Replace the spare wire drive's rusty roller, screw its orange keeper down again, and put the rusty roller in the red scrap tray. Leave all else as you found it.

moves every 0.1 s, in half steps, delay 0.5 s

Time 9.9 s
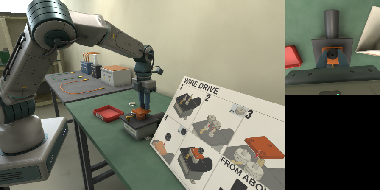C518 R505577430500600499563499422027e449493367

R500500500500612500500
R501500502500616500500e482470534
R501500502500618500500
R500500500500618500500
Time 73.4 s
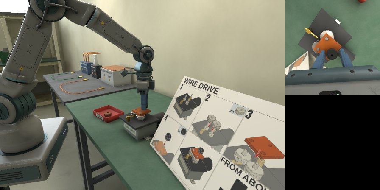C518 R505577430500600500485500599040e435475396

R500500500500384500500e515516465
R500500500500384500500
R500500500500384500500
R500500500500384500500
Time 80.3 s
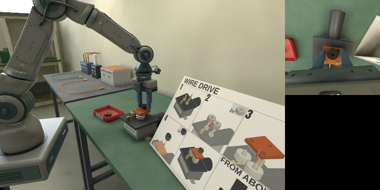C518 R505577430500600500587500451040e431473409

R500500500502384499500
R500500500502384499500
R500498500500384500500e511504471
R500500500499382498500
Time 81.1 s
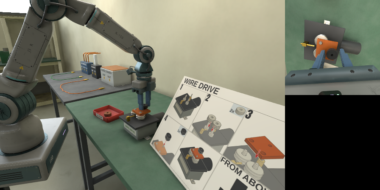C518 R505576430500600500535500594040e435474399

R500500500500384500500e513512466
R500500500500384500500
R499500498500384500500
R500500500500384500500
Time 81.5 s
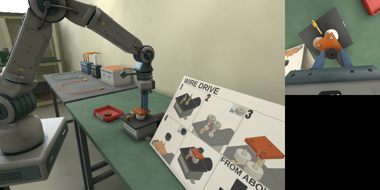C518 R505576430500600500456500590040e437476393

R501500502502384499500e516518462
R500500500500384500500
R499500498500384500500
R500500500500382500500
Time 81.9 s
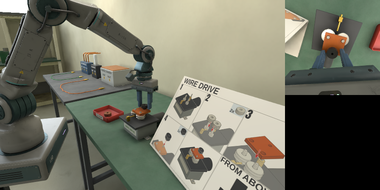C518 R505576430499600500405500530040e439478387

R500502500502382499500e520530456
R500500500502384499500
R500500500500384500500
R500500500500384500500
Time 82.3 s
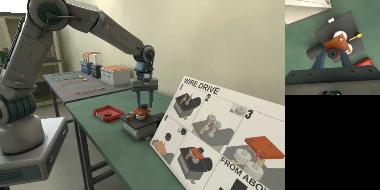C518 R505576430499600499412499452040e442482380

R500500500500384500500
R500500500502384499500e523540462
R500500500500390500500
R500502500500428500500
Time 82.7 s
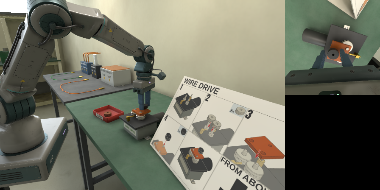C518 R505576430500600500475500403040e446488372

hold
hold
R500500500500500500500
hold
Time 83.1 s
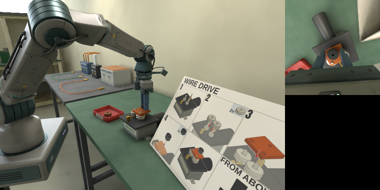C518 R505576430500600500544500410040e451495365

hold
R500500500500500500478
hold
hold
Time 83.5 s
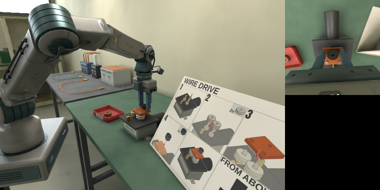C518 R505577430500600499562500422040e451496364

hold
R498500501500526500500
R498500501500568500500
R498500501500602500500
R498500501500616500500e479466531
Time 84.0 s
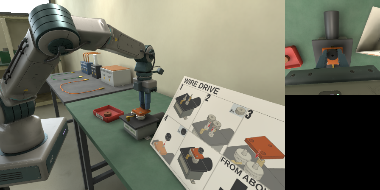C518 R505577430500600499562500422027e451496364

R498500501500618500500
R498500501500618500500
R499500503500620500500
R497500503500620500500
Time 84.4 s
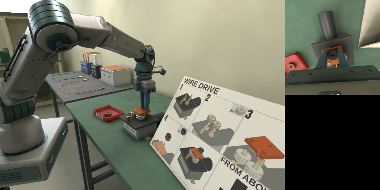C518 R505577430500600500528500404027e449492368

R498500505500618500500e484474538
R499500504500618500500
R499500504500618500500
R499500504500618500500
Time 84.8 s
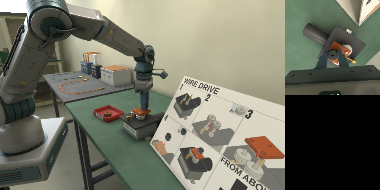C518 R505577429500600500449500414027e445486374

R500500506500618500500
R502500506501618502500
R502500506501618502500
R502500506500618500500e491492529
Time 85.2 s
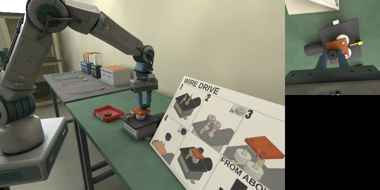C518 R505577429500600499402500478027e441480382

R502500506500620500500
R504502505502620499500
R504502505502618499500
R504502505502618499500
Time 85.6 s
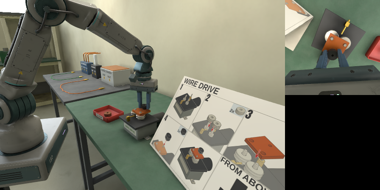C518 R505577429500600499423500564027e438477390

R505502502502618499500
R505502502502618499500
R504502501502618499500
R504502499502620499500
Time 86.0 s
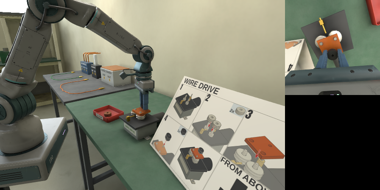C518 R504577429500600499484501599027e436475395

R504502499500620500500e496498518
R504502499500618500500
R503502497500604500500
R501502497500582500500
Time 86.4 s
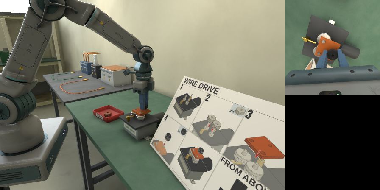C518 R504577430500600499569501573027e434474401

R501502497500564500500
R501502496500554500500
R501502496500554500500
R499502498500554500500
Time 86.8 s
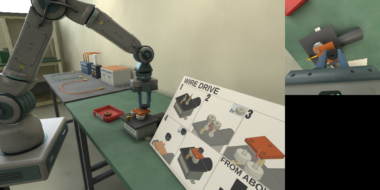C518 R505577430500600499599500513027e433474405

R499502498500554500500
R499502496500554500500
R499502496500554500500
R497502497500554500500
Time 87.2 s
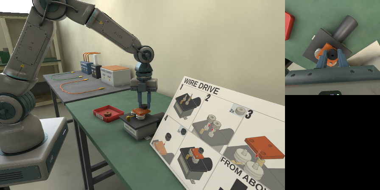C518 R505577430500600499594500467027e432473408

R497502497500546500500
R500500500500494500500
hold
hold
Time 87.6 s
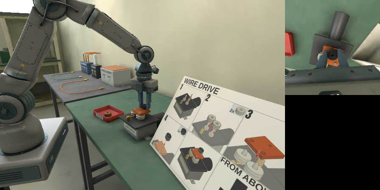C518 R505577430500600500577500436027e431473410

hold
hold
R499500498500498500519
hold
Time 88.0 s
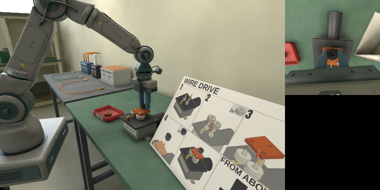C518 R505577430500600500575500433027e431473411

hold
hold
hold
hold
R500480500
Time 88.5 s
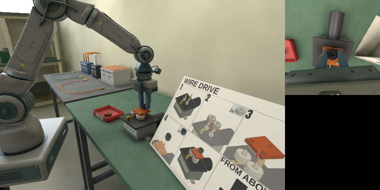C518 R505577430500600500575500434046e431473410

R498462501
R490442497501500496500
R476436494503500490540
R450428486505500479540
R427424481508500469523
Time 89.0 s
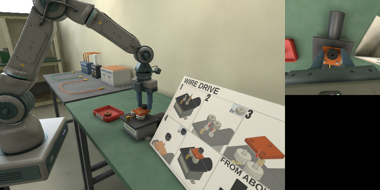C518 R505574430500600500575500434046e430473410

R411430477509500465500
R411444477508500469500
R429464481505500479500
R451478488504500488500
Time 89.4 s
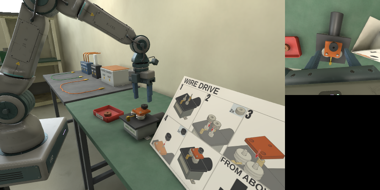C518 R501563429507600502575496434086e418467407

R477490495
R493496498
hold
hold
